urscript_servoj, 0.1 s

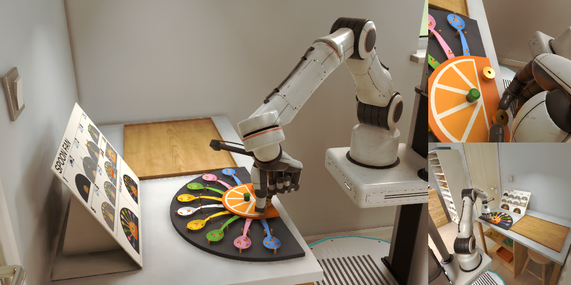R joints -41 38 77 -54 123 121, 493 298 29, 1 1 -100, -52 -86 -1, 13, tips 24 41 153, 25 89 156, 9 62 95, -14 58 85, -31 58 76. Torso joints 387. Base. Camera 732 1252 627, -10 -91 -39, -99 12 -2
servoj([-0.7168, 0.6622, 1.3482, -0.9348, 2.1548, 2.1085])
rq_move(230)
set_thumb([0.024, 0.041, 0.153])
set_index([0.025, 0.089, 0.156])
set_middle([0.009, 0.062, 0.095])
set_ring([-0.014, 0.058, 0.085])
set_little([-0.031, 0.058, 0.076])
set_torso([0.387])
set_base([0.000, 0.000, 0.0000])

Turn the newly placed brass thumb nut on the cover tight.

servoj([-0.7973, 0.5554, 1.5221, -1.0226, 1.9170, 1.9266])
rq_move(231)
set_thumb([0.024, 0.042, 0.154])
set_index([0.025, 0.090, 0.156])
set_middle([0.009, 0.062, 0.100])
set_ring([-0.014, 0.057, 0.088])
set_little([-0.031, 0.057, 0.078])
